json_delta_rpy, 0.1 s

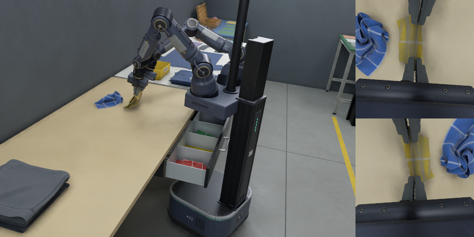R 449 241 902, 11 31 -94, 91 34 22, 2. L 418 322 902, 29 -17 -94, -91 -34 -21, 3. Base. Camera -880 1708 1633, 52 -74 -42, -79 -61 8

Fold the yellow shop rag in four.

{"right": {"position": {"x": -5.3, "y": -2.3, "z": -4.4}, "rotation": {"roll": 0.6, "pitch": -1.1, "yaw": -0.1}, "grip": 0.00}, "left": {"position": {"x": -5.6, "y": -2.2, "z": -4.2}, "rotation": {"roll": 0.3, "pitch": -1.2, "yaw": 0.0}, "grip": 0.00}}
